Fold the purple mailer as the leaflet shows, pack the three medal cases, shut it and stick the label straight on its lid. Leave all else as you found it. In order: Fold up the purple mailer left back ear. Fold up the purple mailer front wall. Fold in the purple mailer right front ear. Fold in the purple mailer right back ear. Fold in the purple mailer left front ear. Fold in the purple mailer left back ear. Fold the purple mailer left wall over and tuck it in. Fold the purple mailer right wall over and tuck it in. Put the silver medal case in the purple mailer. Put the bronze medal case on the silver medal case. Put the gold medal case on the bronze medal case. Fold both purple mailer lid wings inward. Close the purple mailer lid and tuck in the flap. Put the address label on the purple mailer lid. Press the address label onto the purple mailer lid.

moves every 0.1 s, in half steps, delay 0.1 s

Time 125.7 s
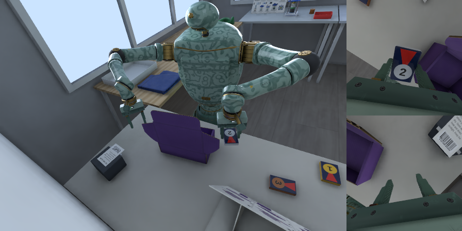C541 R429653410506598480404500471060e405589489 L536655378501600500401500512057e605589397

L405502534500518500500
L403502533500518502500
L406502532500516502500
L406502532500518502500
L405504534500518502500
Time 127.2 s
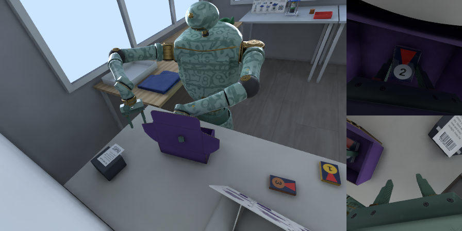C541 R429653410506598480404500471060e405589490 L490681393500600501408500540057e559607399

hold
L502502500498500500519
hold
hold
L500498500
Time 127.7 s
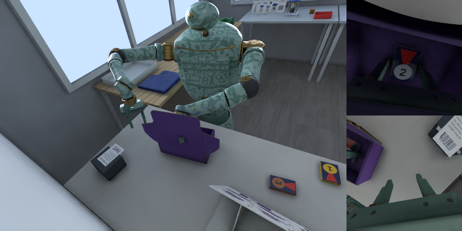C541 R429654410506598480404500471060e405589490 L490682392500600500408500540076e560608399

hold
hold
L500492502
L502452504
L504410504
L512396501
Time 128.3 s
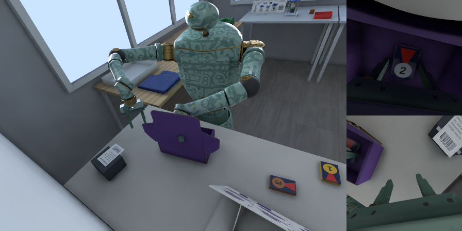C541 R429654410506598480404500471060e404589489 L490678393500600500408500540076e560605399

L524404496502500500506
L552434477
L579466459500500500512
L594484450
L596492448502500498505
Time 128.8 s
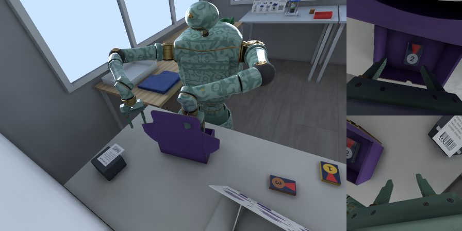C541 R429654410506598480404500471060e404589490 L501657388500600500408500540088e573592396

L596494446
L598496447500500498506
L598496449
L596494450500500500505
L594494448
